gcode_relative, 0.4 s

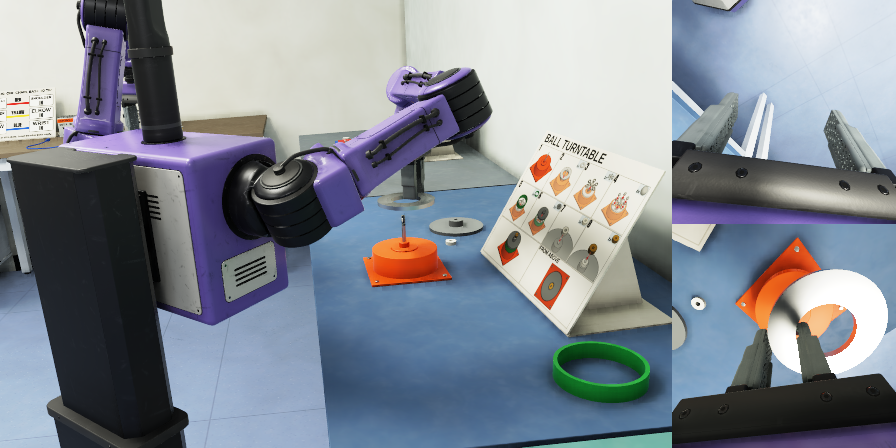R 556 -132 1032, -1 0 -100, -98 -18 1, 30. L 357 473 1158, 0 0 -100, 0 100 0, 94. Base. Camera -579 -850 1385, 74 61 -30, 62 -78 -7

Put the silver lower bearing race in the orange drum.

T1 G91 G1 X10.0 Y10.6 Z-64.0 A0.0 B0.0 C0.0 S0.0
